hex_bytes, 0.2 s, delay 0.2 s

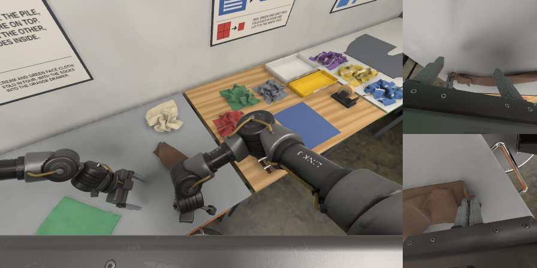R -61 727 151, -12 99 7, -2 7 -100, 4. L -241 683 200, 50 86 0, 0 0 100, 100. Base. Head 0 54. Camera 1561, 0 81 58, 100 0 0

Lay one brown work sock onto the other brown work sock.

7FE7F97D97E3800803F18800800800800800800187800800800800800
